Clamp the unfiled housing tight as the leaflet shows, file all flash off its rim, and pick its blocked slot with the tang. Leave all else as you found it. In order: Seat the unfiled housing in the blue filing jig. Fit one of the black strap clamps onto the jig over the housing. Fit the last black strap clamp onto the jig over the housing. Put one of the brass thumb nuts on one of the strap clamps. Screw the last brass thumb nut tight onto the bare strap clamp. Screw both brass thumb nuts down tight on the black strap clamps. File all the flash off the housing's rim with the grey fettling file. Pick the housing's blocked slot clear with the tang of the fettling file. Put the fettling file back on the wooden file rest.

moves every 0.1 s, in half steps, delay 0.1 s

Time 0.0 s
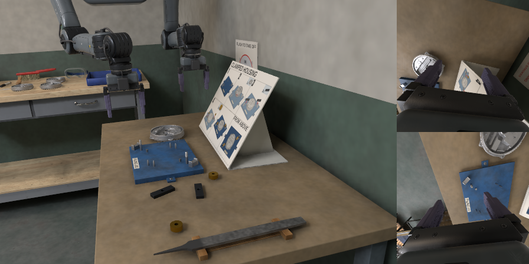C519 R438568502500600500597500525094e382511572 L493566578500600500597500525094e467519664

hold
B501499502
B502495507
B504490514
B506485521
B508480528
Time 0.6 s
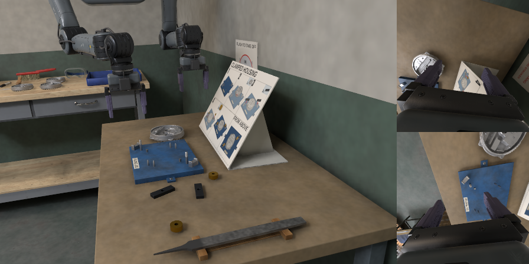C519 R440568501500600500596500528094e381511570 L493566579500600500596500528094e464519664

B510476535
B512472541
B514468547
B516463553
B518460558
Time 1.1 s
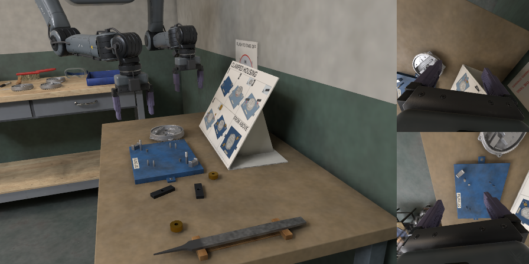C519 R448568495500600500590500544094e378511553 L486566581500600500590500544094e442519660

B520457563
B521454567
B522452571
B524450574
B525448576
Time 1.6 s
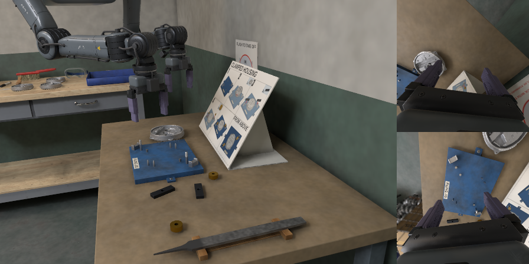C519 R460568490499600500577500564094e379511533 L477566583500600500577500564094e419519651

B525446579
B526445581
B527445581
B527445582
B526445581
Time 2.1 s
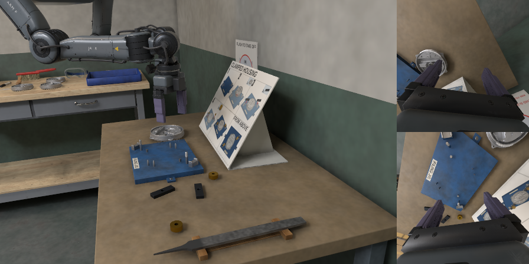C519 R478568488499600500553500585094e387511504 L465566582500600500553500585094e389519629

B526445581
B525446579
B525448577
B524450575
B523452571
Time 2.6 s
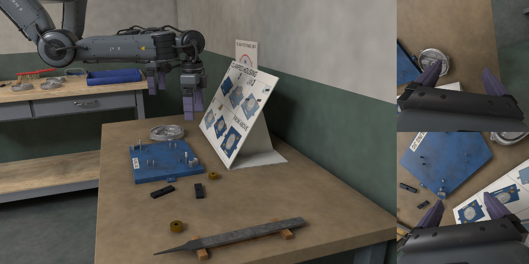C519 R495568492500600500525500597094e404511479 L454566577500600500525500597094e368519599

B521454567
B519457563
B518460559
B516464553
B514467548
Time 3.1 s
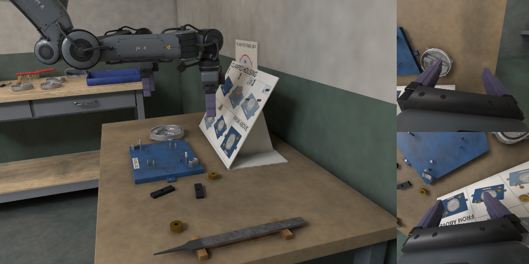C519 R507568499500600500500500600094e423511463 L447566571500600500500500600094e358519570

B512471542
B511475535
B509480528
B506485522
B504490516
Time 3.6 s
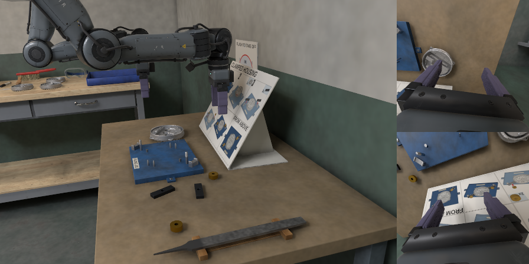C519 R514567504500600500486500599094e436511456 L444566567500600500486500599094e355519551

B502494509
hold
hold
hold
hold
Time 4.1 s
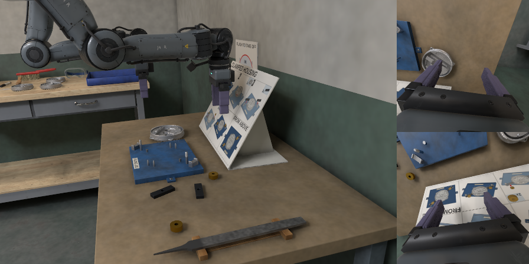C519 R514568505500600500484500599094e439511455 L443566567500600500484500599094e355519548

hold
R497502492500506500500 L504502497500494500500
R495502479500514500500 L511504491500488500500
R489504460500526500500 L521506481500478500500
R485508444500538500500 L530508474500468500492
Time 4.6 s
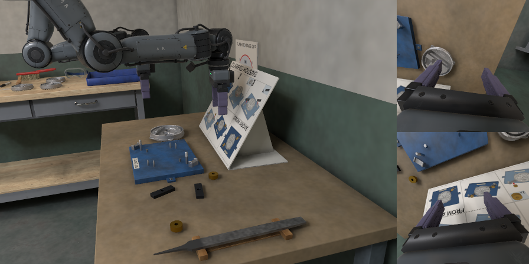C519 R513568500500600500495500600094e436513452 L446567564500600500474500597094e357520550

R481510431500548500500 L537510466500458500500
R478510420500554500460 L543512461500452500500
R477512416500556500460 L548518460500450500500
R477512416500556500460 L550524458498448500500
R477516416500556502500 L548530458498446498500
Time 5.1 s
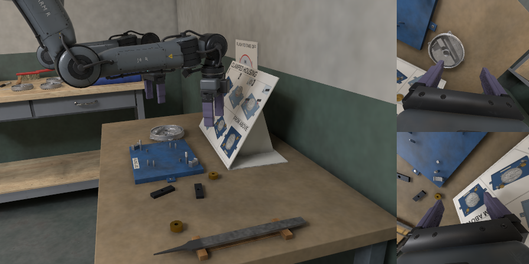C519 R507571481500600500540500592088e427519443 L456571555499600501438499579086e365522556

R478520419500556502461 L548534458500448498500
R478528418498556500500 L543540461500452500500
R477532416498556500500 L543540465500456500500
R475536416500556500500 L532538472500464500500
R477538416500556500500 L523532481500474498500
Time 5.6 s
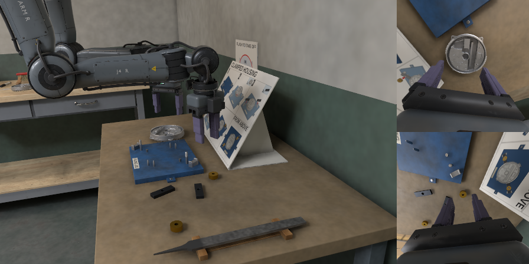C519 R501578458500600500582500557042e415523434 L469581544499600500409499542086e379524556

R478540420500554500500 L514522488498486498500
R480540425498552500500 L507512495498494500500
R484536439498542500500 L502506498500498500500
R488532456500530500500
R491524475500518500500 L500500502
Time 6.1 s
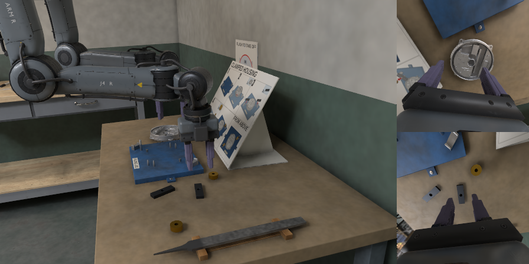C519 R495588438500600500599500514042e407524433 L471586542500600500406500533086e383524552

R495514489498508500500
R498508498
hold
hold
hold
hold
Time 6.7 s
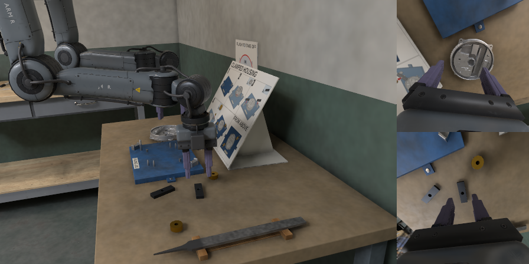C519 R494591435500600500600500508042e406524434 L471586542500600500406500533086e383524552

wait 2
L500504500
L500512500
L500522500
L500528500
L500536500
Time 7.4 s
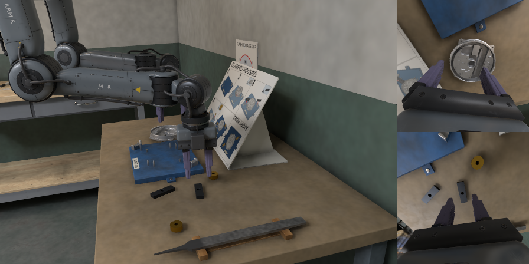C519 R494591435500600500600500508042e406524434 L471589542500600500406500533086e383524551

L500538500
L500534500
L500526500
L500518500
L502510502
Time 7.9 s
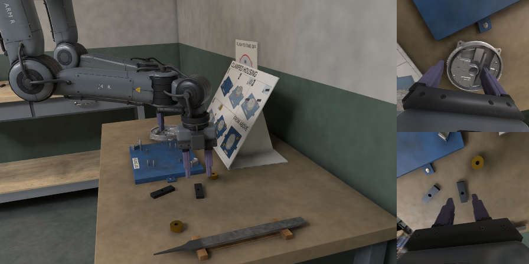C519 R494591435500600500600500508042e406524434 L471599542500600500406500533086e384524547

L502504502
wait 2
L498500500500500500460
L498500500500500500460
L500500500500500500460
hold
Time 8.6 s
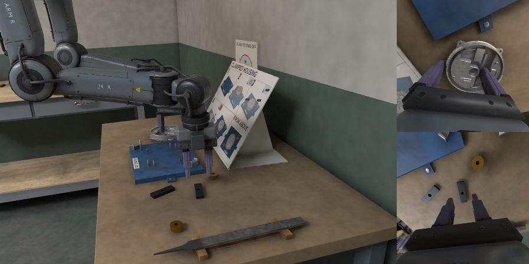C519 R494591435500600500600500508042e406524434 L471599543500600500406500533086e384524547

L500500500500500500460
L500500500500500500490
L500500500500500500490
L500500500500500500490
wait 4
L500492500
L500484498
L499476494500508500500
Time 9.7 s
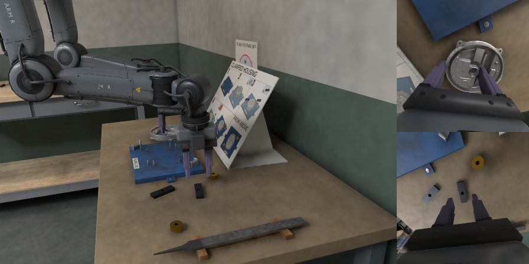C519 R494591435500600500600500508042e406524434 L471599543500600500406500533075e384524547

L498470488500518500500
L497466477500530500500
L494468469500540500500
L493474463500548500500
L492480457500554500500
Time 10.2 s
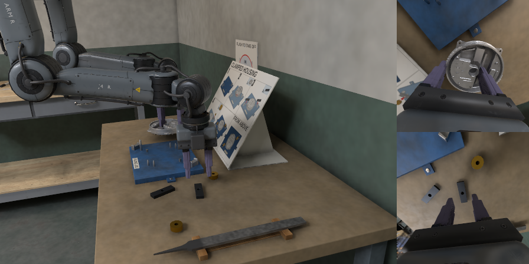C519 R494591435500600500600500508042e406524434 L470591538500600500415500553075e382524551

L492480457500556502500
L492480457500556502500
L492480457500556500500
L492480457500556500500
L491480459500556500500
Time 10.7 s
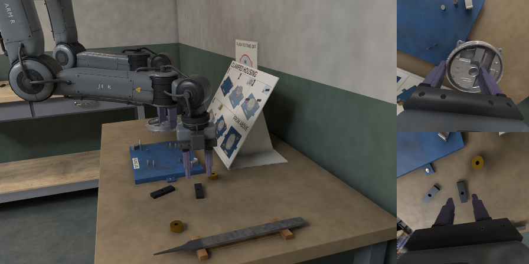C519 R494591435500600500600500508042e406524434 L468586526500600500455500589075e382524552

L492480457500556500500
L492484457500556500500
L494490457500556500500
L494496457500554500500
L492502457500554500500
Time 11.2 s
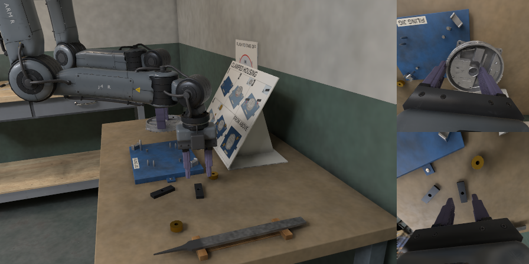C519 R494591435500600500600500508042e406524434 L465581512500600500514500599075e384524551

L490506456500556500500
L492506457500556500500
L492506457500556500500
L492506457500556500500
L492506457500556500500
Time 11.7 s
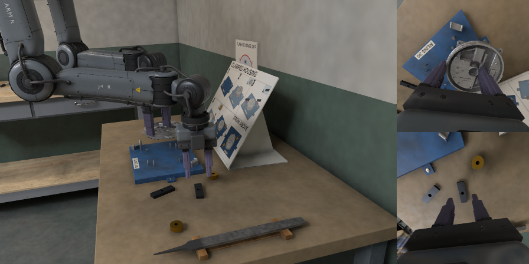C519 R494591435500600500600500508042e406524434 L463583501500600500559500581075e386524549

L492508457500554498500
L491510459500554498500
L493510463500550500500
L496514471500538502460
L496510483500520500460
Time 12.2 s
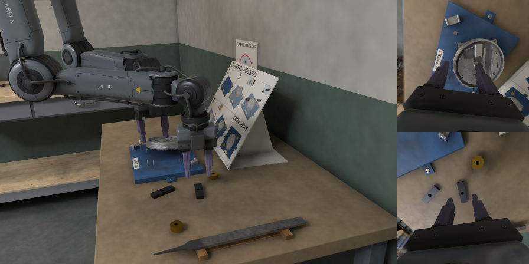C519 R494591435500600500600500508042e406524434 L460586490501600500592499540065e392523546

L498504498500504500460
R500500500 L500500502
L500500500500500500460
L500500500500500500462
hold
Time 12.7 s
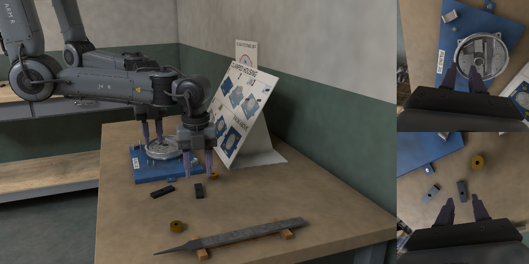C519 R495591435500600500600500508042e406524434 L460587488500600500595500532023e393523545

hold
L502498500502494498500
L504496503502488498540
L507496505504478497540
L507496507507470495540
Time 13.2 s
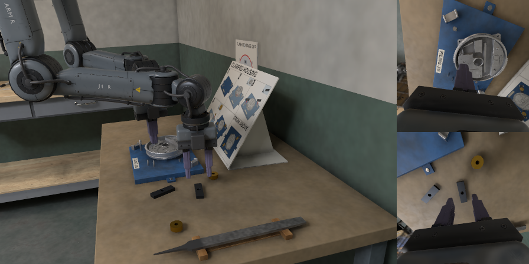C519 R495591435500600500600500508042e406524434 L460587488501600501593499536000e394523546

L509494509509468495540
L507496507509468495540
L505498505506476497540
L503500504504484499540
L502500502502492498531
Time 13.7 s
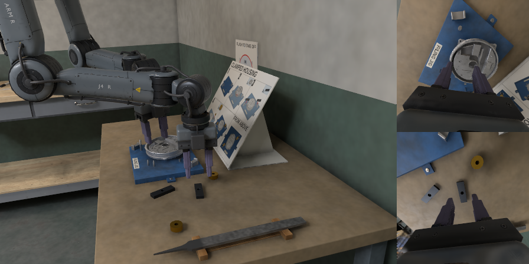C519 R495591435500600500600500508042e406524434 L462586490504599509579491561062e397522548

hold
L500504500
L502512500
L502520502
L500524502
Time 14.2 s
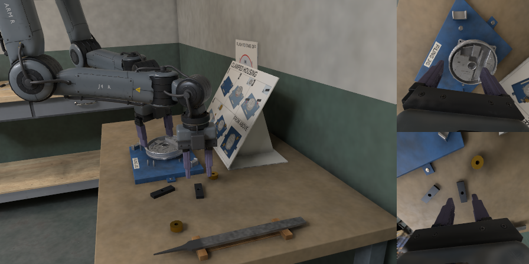C519 R494591435500600500600500508042e406524434 L463587490504599510577490563086e398522549

L500526502
L501526504
L502520502
L500512500
L500506500
